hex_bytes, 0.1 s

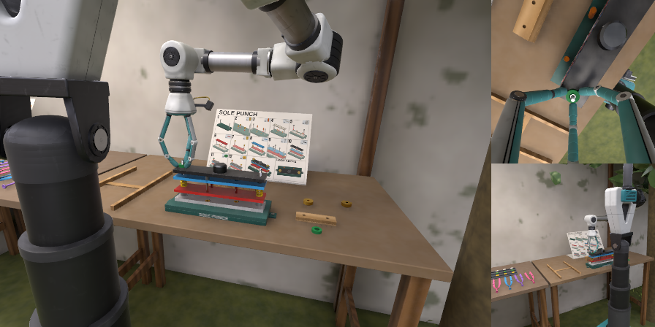R -180 216 701, 0 100 0, -22 0 -98, 24, tips 0 -19 199, 16 9 199, -16 9 199. Base. Camera 351, 1 29 96, 100 -4 0

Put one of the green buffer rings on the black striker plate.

800800800800800800D458007D980181A80B8017F0810800800800800
